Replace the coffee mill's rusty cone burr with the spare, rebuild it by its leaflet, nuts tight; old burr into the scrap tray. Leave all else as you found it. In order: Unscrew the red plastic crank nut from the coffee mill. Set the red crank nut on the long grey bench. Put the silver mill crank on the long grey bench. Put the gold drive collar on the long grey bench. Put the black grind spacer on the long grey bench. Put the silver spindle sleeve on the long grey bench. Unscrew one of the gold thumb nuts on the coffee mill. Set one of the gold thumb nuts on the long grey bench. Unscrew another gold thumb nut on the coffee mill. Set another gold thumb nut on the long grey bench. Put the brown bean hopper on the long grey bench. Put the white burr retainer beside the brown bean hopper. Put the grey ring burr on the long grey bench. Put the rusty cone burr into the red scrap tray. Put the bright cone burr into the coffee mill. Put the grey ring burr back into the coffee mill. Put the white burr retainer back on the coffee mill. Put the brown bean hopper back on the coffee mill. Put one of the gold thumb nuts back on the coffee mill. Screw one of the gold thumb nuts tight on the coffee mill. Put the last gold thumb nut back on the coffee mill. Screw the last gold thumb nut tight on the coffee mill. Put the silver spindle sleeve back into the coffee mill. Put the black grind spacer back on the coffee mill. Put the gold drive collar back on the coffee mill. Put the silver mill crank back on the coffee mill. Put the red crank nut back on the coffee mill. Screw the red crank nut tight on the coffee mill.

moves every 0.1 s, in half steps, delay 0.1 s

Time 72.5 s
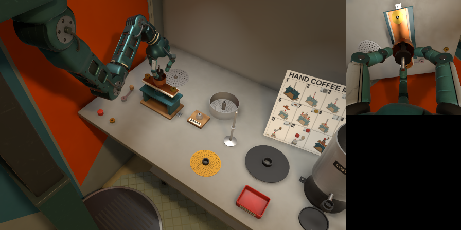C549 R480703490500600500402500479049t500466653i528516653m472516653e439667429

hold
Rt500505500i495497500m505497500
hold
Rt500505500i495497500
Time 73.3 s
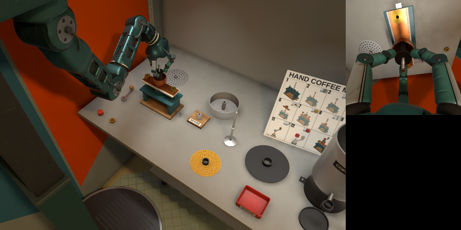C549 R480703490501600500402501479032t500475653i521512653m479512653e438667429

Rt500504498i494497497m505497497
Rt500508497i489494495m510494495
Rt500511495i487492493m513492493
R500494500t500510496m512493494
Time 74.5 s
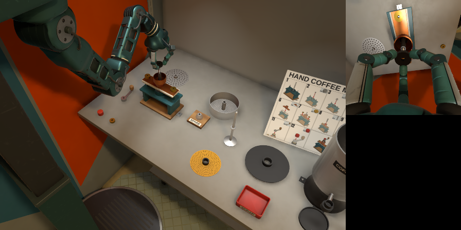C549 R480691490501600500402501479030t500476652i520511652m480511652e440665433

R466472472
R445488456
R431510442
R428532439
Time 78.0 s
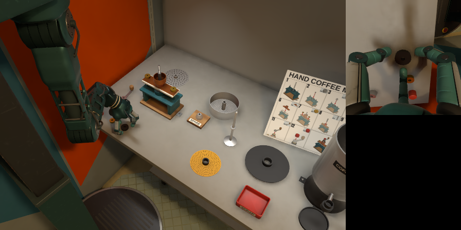C549 R439754455500600500402500479057t500463652i532518652m469518652e425674388

R509420507500490500500t500508499i490494498m510494498
R519408516500488500500t500501501i500500501m500500501
R528408524500488500500t500501500i500500501m501500500
R537412531499488498500t500499500i503502501m497502501
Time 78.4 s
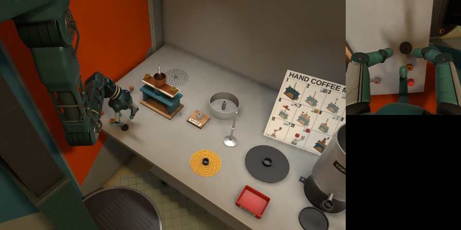C549 R441736457500600501404500472047t500467652i527516652m473516652e424674386

R541414536497488499500
R543414535498490501500
R543414535500490500500
R540416534500488500500
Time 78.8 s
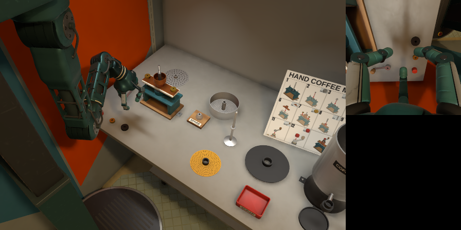C549 R450717464500600500407500464050t500467652i529517652m472516652e425675396

R543414535500488500500
R544416537500488500500
R547424540499488498500
R556432547499488498500
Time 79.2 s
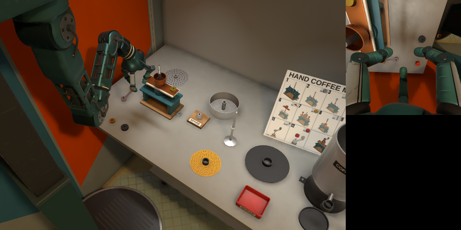C549 R460699473500600500411500455050t500467652i529517652m472516652e429673411

R565444553500488500500
R570458557500488500500
R567488554500488500500
R555524545500490500500
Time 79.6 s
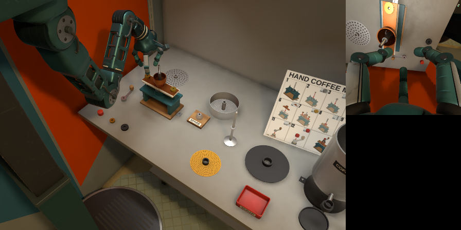C549 R474688484500600500415500447050t500467652i529517652m472516652e438668427

R538554533
R516572513
R503572501
R497558499
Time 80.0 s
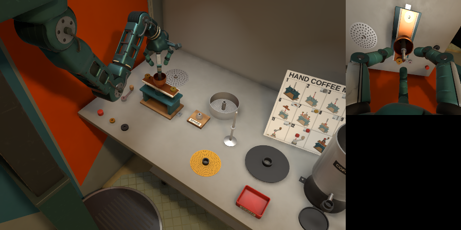C549 R481700490499600499417499444050t500467652i529517652m472516652e439668426

R497538499
hold
hold
R500500500
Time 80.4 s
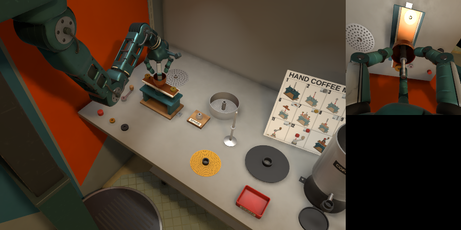C549 R480706490500600500417500444050t500467652i529517652m472516652e438669424

hold
Rt500504500i496498500m504498500
hold
Ri496498500m504498500
Rt500504500i496498500m504498500
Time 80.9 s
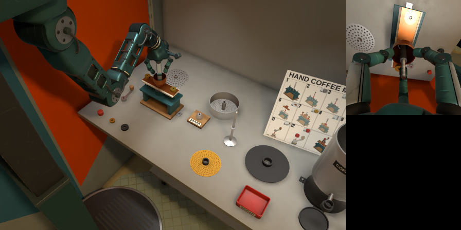C549 R480707490500600500417500444042t500471652i525515652m475514652e438669424

Ri496498500m504498500
Rt500504500i496498500m504498500
Rt500504500i496498500m504498500
Ri496498500m504498500
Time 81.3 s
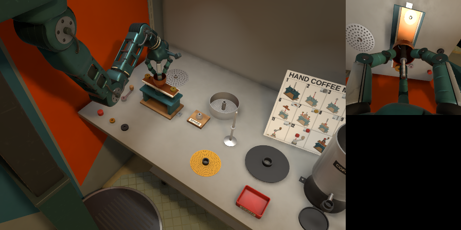C549 R480707490500600500417500444032t500475652i521512652m479512652e438669424

Rt500504500i496498500m504498500
Rt500504500i496498500m504498500
Ri496498500m504498500
Rt500504500i496498500m504498500
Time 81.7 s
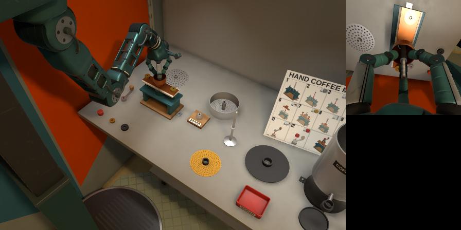C549 R480707490500600500417500444022t500480652i517510652m484509652e438669424

Rt500504501i496498500m504498500
Rt500504501i496498500m504498500
Rt500504500i496498500m504498500
Rt500506500i496498500m504497500
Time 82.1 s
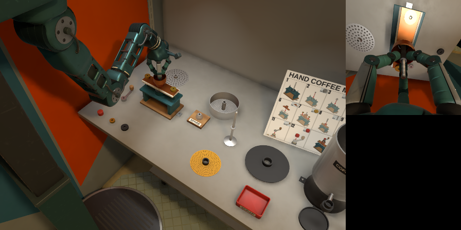C549 R480707490500600500417500444013t500485653i513507653m488507653e438669424

Rt500501499i499499499m501499499
Rt500504498i495497497m505497497
Rt500507496i490494494m510495494
Rt500509495i489493493m511493493
R500492500i489494494m511494494
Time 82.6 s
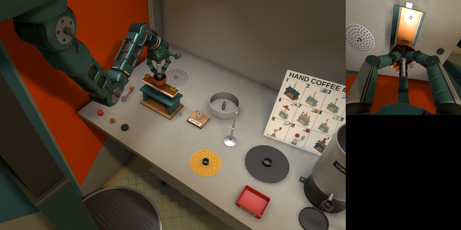C549 R480707490500600500417500444010t500486652i511507652m489506652e438669424

R500480500t500508496
R500470500
R500468500
R500468500
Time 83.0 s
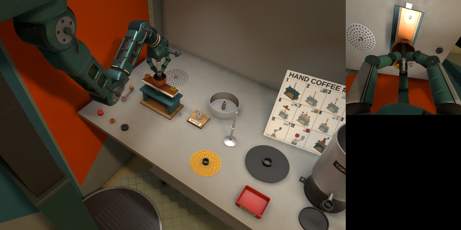C549 R480702490500600500417500444009t500486652i511506652m490506652e439668425

R500468500
R500470500
R500470500
R500468500
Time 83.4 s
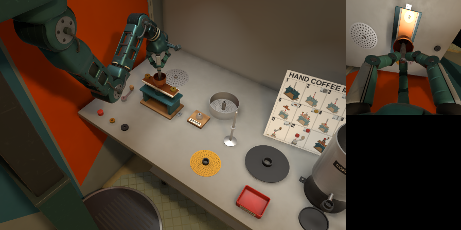C549 R480695490500600500417500444009t500486652i511506652m490506652e440667427

R500468500
R500468500
R500470500
R500470500
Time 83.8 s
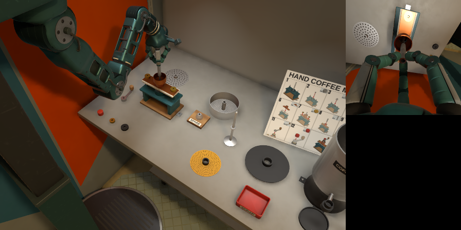C549 R480688490500600500417500444009t500486652i511506652m490506652e441666430

R500468500
R500468500
R500470500
R500468500
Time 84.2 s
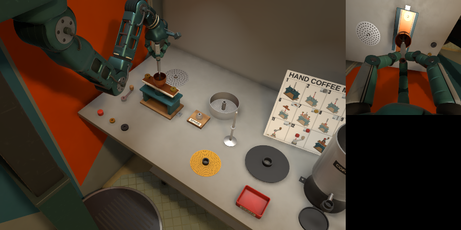C549 R480682490500600500417500444009t500486652i511506652m490506652e443664433

R500468500
R496470500
R485468499
R461476498
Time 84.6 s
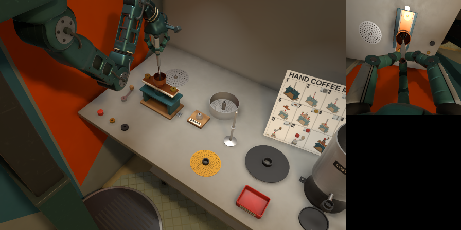C549 R480675490500600500417500444009t500486652i511506652m490506652e444662437

R432492496
R412514494
R406534495
R412552494
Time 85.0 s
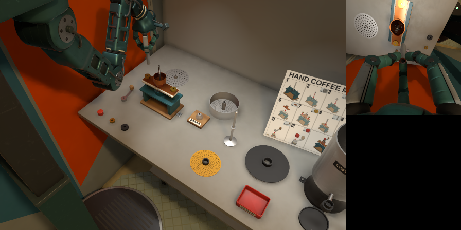C549 R464675489500600500417500444009t500486652i511506652m490506652e435665434

R423568495
R435578497
R441586496
R443590496
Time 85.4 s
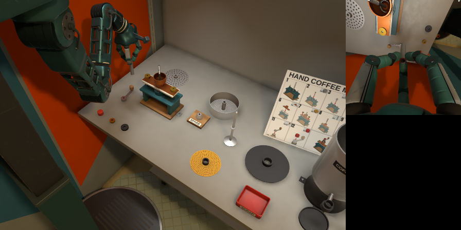C549 R448691488500600500417500444009t500486652i511506652m490506652e427670422

R445590497t500509496i491494495m509494495
R447590496
R452592497
R461592498
